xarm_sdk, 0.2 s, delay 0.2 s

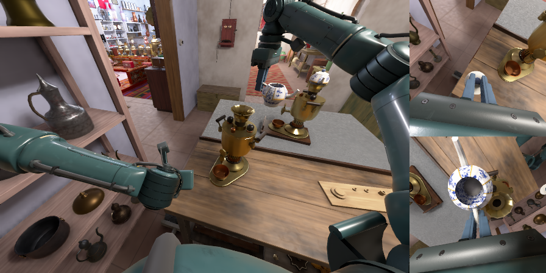R 556 -335 388, 0 0 -100, -56 83 0, 8. L 408 -4 163, 65 -16 -75, -23 -97 0, 13. Base. Head -14 38. Camera 113 -21 552, 76 -19 -62, -24 -97 0
right.set_servo_cartesian([556.1, -335.2, 387.7, -179.8, 0.1, -146.2])
right.set_gripper_position(60)
left.set_servo_cartesian([407.9, -4.4, 163.0, 179.7, -41.7, -13.3])
left.set_gripper_position(104)
base.move(0.0, 0.0, 0.0)
head.move(-13.8, 38.1)

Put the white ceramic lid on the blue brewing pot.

right.set_servo_cartesian([568.9, -288.0, 384.7, -180.1, -0.2, -145.7])
right.set_gripper_position(0)
left.set_servo_cartesian([407.9, -4.2, 163.0, 179.6, -41.7, -13.2])
left.set_gripper_position(0)
